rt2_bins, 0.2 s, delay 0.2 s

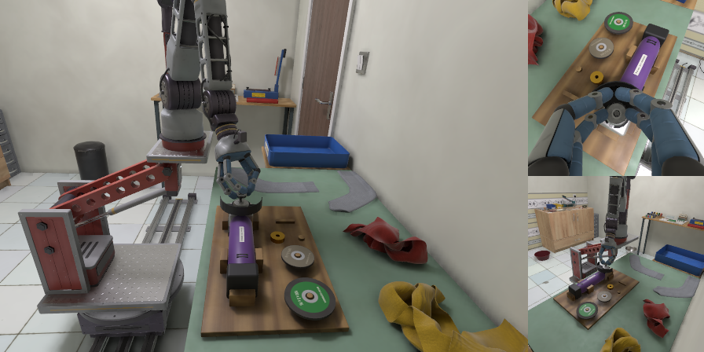R 495 -423 126, 28 -55 -79, -88 -47 1, 2, tips 19 -11 143, 18 7 143, -18 20 146, -18 -19 146. Camera 464 -1089 469, 11 91 -41, 99 -9 6

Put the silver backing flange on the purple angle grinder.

0 128 128 124 128 128 128 251 128 128 128 128 128 128 128 128 128 128 128 128
